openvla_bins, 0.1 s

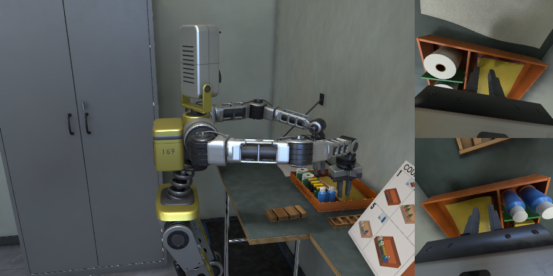R 527 215 1332, 10 91 40, -98 15 -10, 20. L 498 151 1532, 12 97 23, 98 -14 11, 20. Base. Camera 674, -1 -95 -31

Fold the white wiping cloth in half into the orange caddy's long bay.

128 122 126 128 128 128 47 128 122 126 128 128 128 47 128 128 128
